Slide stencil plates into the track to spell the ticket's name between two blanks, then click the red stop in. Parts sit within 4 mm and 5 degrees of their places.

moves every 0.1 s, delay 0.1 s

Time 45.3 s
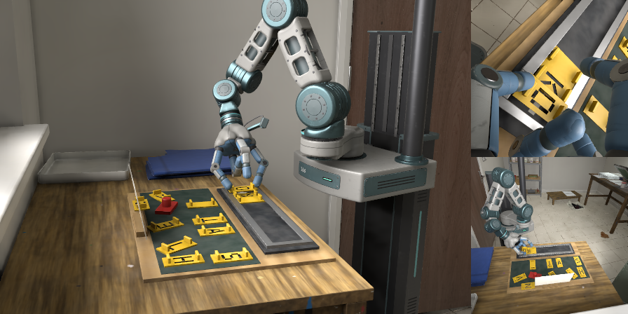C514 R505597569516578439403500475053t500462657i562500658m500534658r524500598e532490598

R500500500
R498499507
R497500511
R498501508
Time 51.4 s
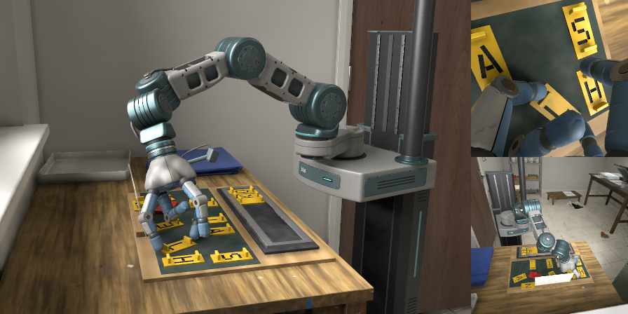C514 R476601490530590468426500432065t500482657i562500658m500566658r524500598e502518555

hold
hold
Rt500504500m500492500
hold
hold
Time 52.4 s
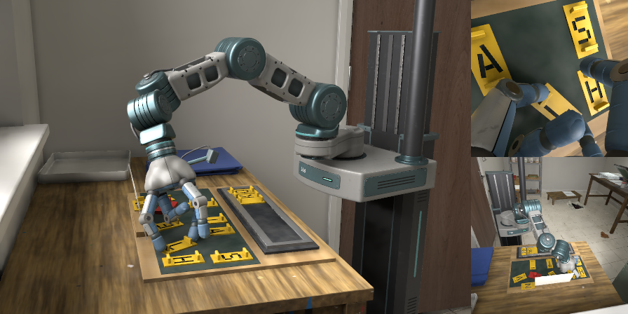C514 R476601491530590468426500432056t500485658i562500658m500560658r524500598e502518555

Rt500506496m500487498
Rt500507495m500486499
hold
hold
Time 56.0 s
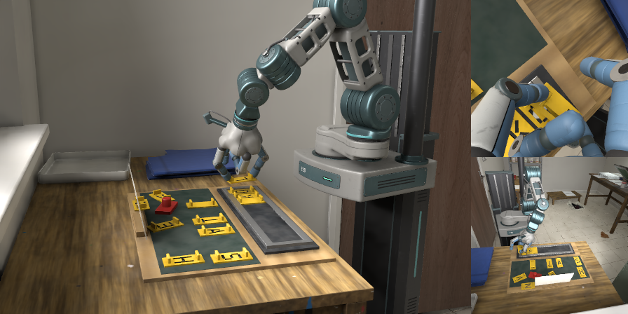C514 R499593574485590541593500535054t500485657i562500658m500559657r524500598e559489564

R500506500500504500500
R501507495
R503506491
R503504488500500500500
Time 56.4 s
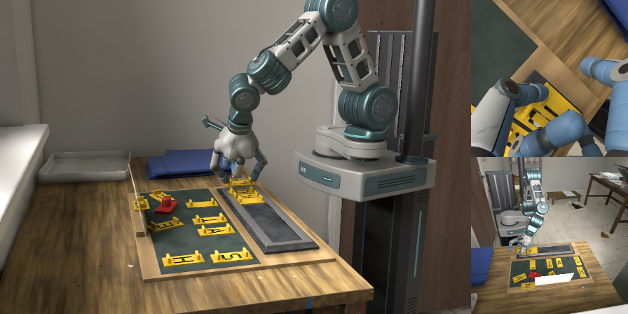C514 R498596575489590542597500526054t500485657i562500658m500559657r524500598e555491563

R504502486e505506494
R504501484e509508494
R504500483e508510493
R504500483e507509493
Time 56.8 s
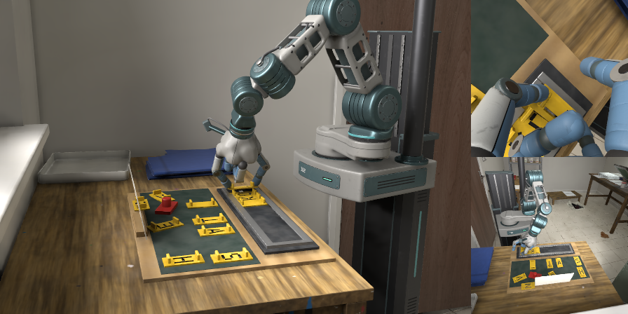C514 R500597569489590542597500526054t500486657i562500658m500559657r524500598e557493560

R504500486e506508494
R503500489e505505496
Re502503498
R499501500
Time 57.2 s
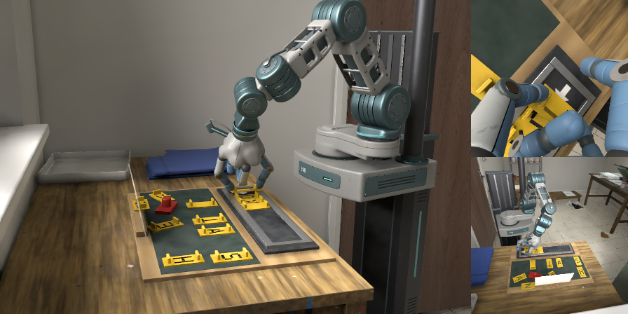C514 R501597564489590543597500526054t500486657i562500658m500559657r524500598e559497557

R498500506
R498500510
R498500508
hold
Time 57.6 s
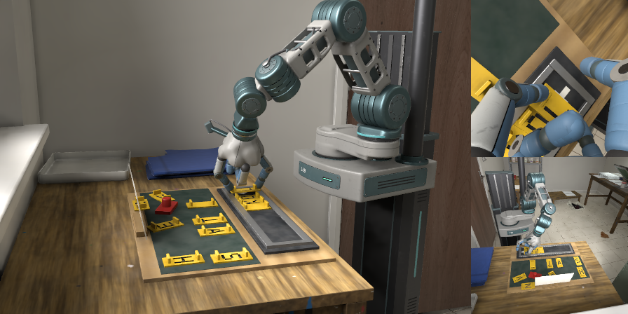C514 R501597565489590542597500526054t500486657i562500658m500559657r524500598e559497558

hold
hold
R499501506
R497501511500499500500
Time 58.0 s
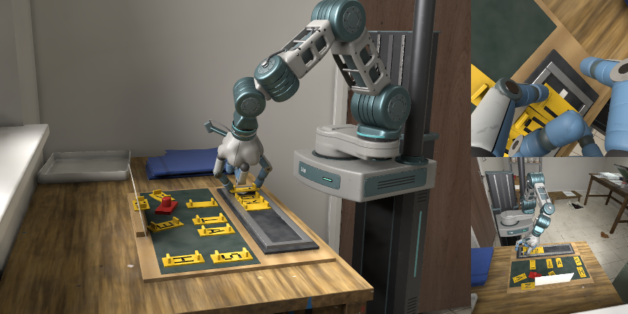C514 R501597566489590542597500526054t500486657i562500658m500559657r524500598e559497559

R498501509
R499502504
hold
R500501500
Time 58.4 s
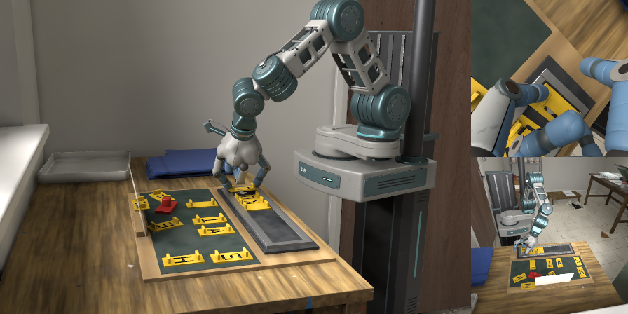C514 R500598569488590542596500527054t500486657i562500658m500559657r524500598e559496560

hold
hold
Rt500494500m500511500
Rt500491500m500517499
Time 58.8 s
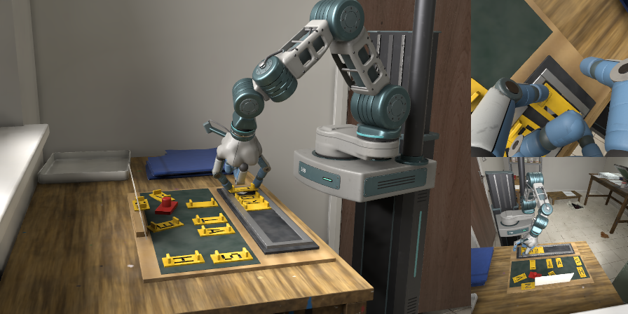C514 R500598569488590542596500527054t500485657i562500658m500559657r524500598e558496560

Rt500488500m500520498
Rt500495500m500508499
Rt500503500m500497500
Rt500506500m500492501
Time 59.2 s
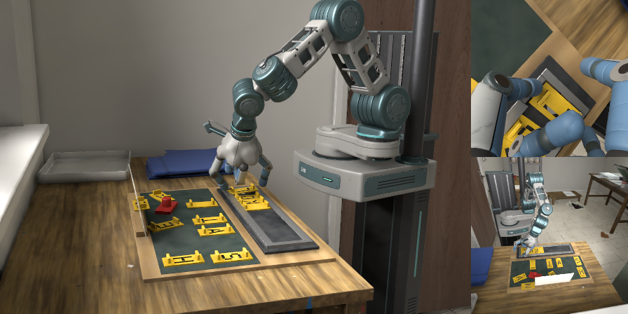C514 R500598569488590542596500527081t500475657i562500658m500575656r524500598e559496560

Rt500505500m500493501
Rt500503500m500495501
hold
hold
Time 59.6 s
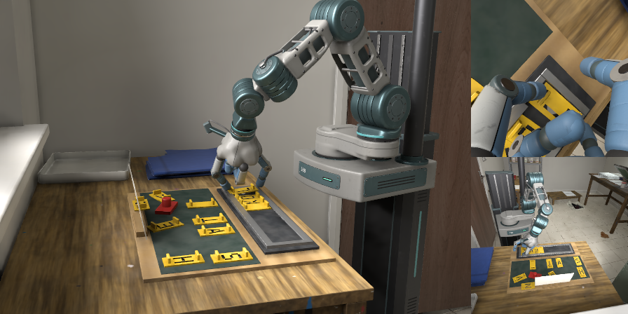C514 R500598569488590542596500527066t500482657i562500658m500567657r524500598e559496560

hold
R500500499503500501500
R500501498506500502500
R500501497510500503500
R499501498513501503500
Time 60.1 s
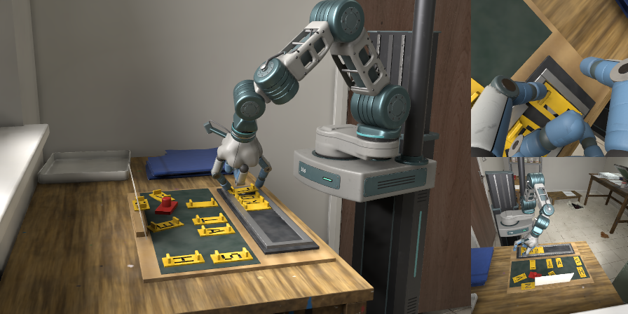C514 R500598569487588546596500527065t500482657i562500658m500566657r524500598e558497558

R499501498511501503500
R499501499507500502500
R500499500504500501500
hold
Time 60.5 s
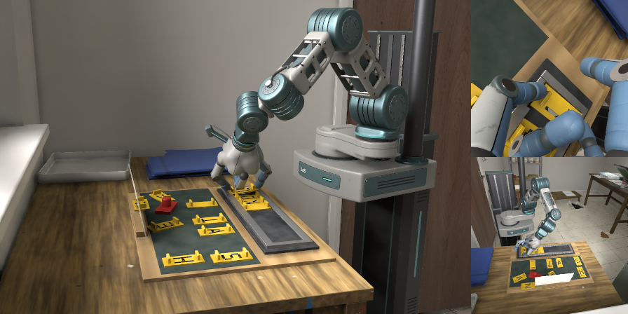C514 R500598568484580558597500526065t500482657i562500658m500566657r524500598e556502550

hold
hold
Rt500506500m500496500
hold
hold
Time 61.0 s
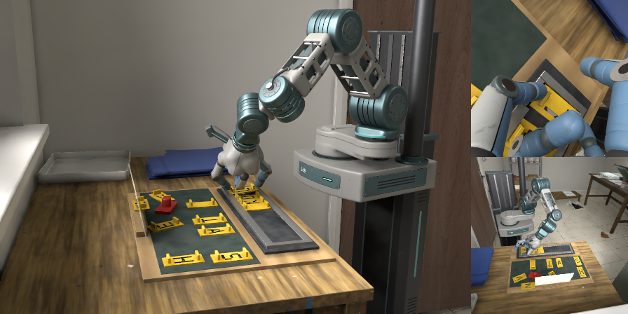C514 R500598568484579560597500526064t500483657i562500658m500566657r524500598e556503550

hold
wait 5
Rt500494500m500503500
hold
hold
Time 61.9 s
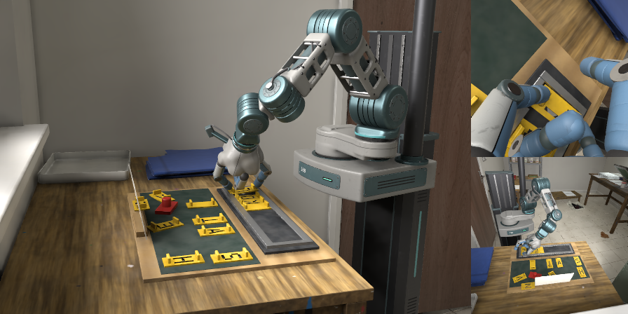C514 R500598568484579560597500526057t500487657i562500658m500563657r524500598e556503550

Rm500502500
hold
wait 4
Rt500506500m500496500
hold
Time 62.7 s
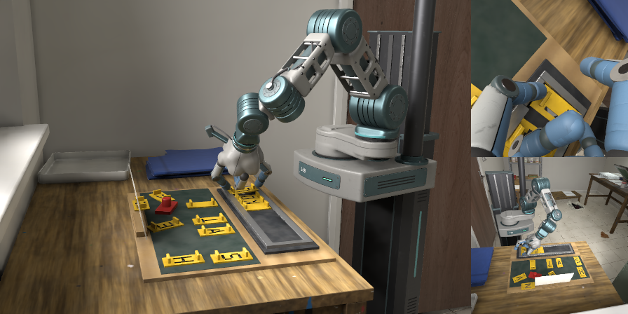C514 R500598568484579560597500526065t500482657i562500658m500566657r524500598e556503550

Rt500506500
hold
Rt500501500
hold
hold
Rt500501500
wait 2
Rt500489499m500507500
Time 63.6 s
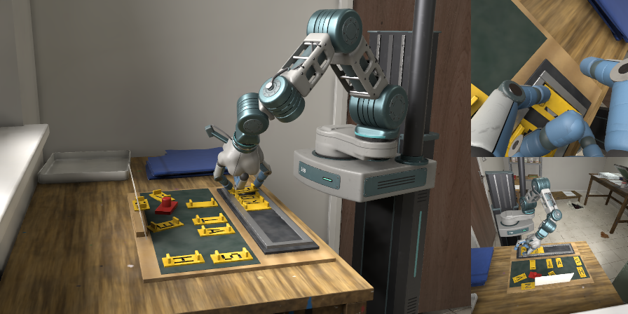C514 R500598568484579560597500526055t500488658i562500658m500563657r524500598e556503550

Rt500488498m500510500
Rt500487499m500508500
Rt500498500m500501500
Rt500503501m500497500
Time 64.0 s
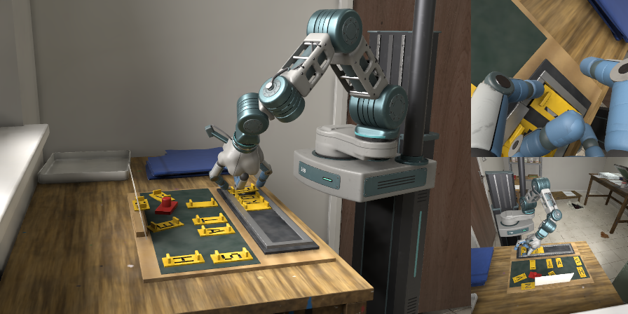C514 R500598568484579560597500526075t500476656i562500658m500570658r524500598e556503550

Rt500506501m500496500
hold
hold
hold
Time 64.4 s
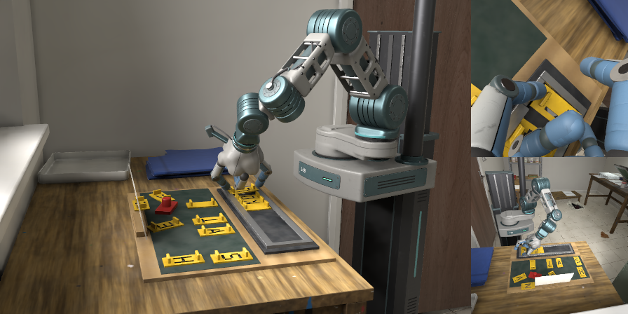C514 R500598568484579560597500526066t500482657i562500658m500567658r524500598e556503550

hold
R498501500
R496501500
R496500500
R496500500
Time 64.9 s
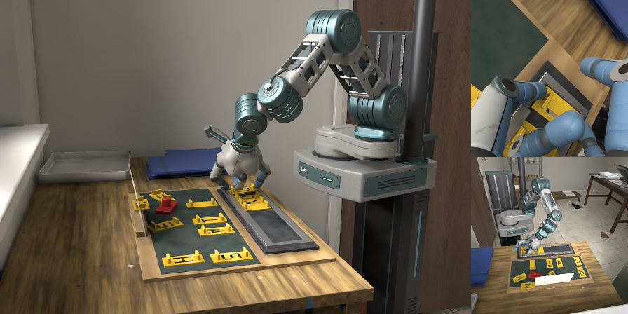C514 R499598568484579560597500526066t500482657i562500658m500567658r524500598e555503549

hold
hold
hold
R500496500
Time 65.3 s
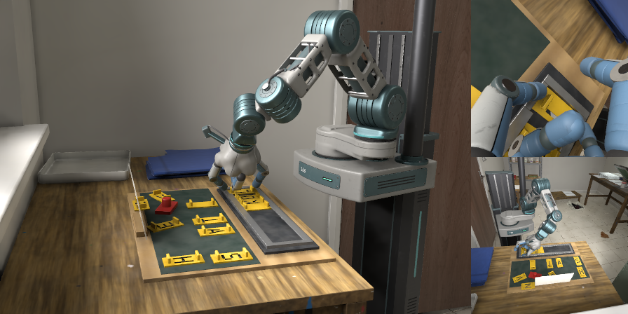C514 R498598568484579560597500526066t500482657i562500658m500567658r524500598e554503549

R500492500
R499489500500497500500
R496487499500493500500
R489490498500484500500
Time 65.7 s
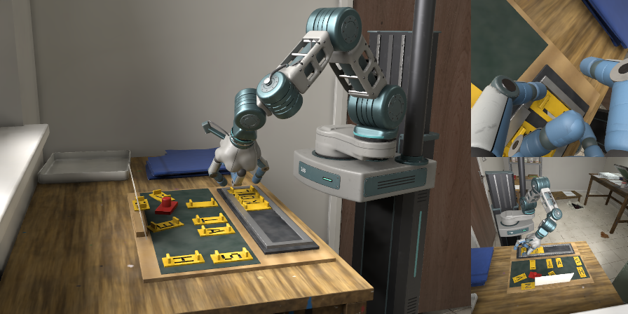C514 R497595568483579559596500529066t500482657i562500658m500567658r524500598e555502550

R483494499501476500500
R478498499501469501500
R474499498500464501500
R472500499500461501500
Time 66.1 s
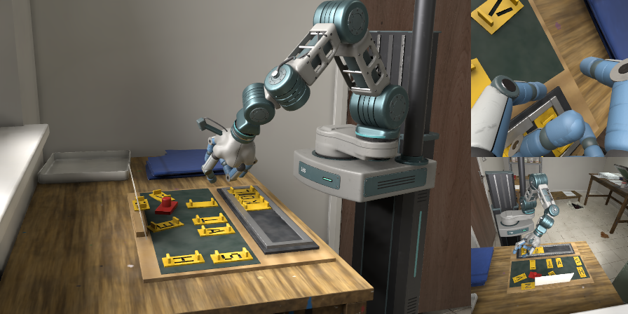C514 R489593567462578549579499562066t500482657i562500658m500567658r524500598e560497554

R472500499500461501500
R472500499500461501500
R471500500500461501500e499491529
R470500501499461501500e495494532
